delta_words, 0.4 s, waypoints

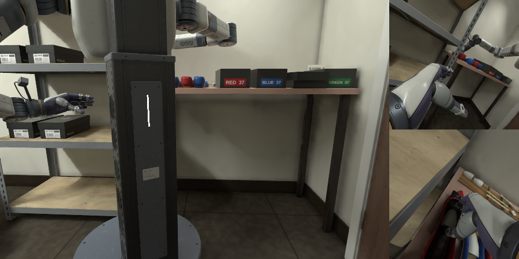R -192 3 1325, -14 99 -7, 4 8 100, 32, tips 15 14 125, 15 78 125, 6 45 62, -11 42 56, -22 41 51. L -425 90 867, 95 23 19, 10 34 -94, 96, tips 15 12 123, 21 -106 124, 4 -106 125, -13 -107 122, -28 -104 102. Base. Camera 854, 0 21 98, 100 0 0

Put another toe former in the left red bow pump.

R down 6 tipaway 0 close 15t501509499i501491499m500500500r500500500l501499501 L right 0
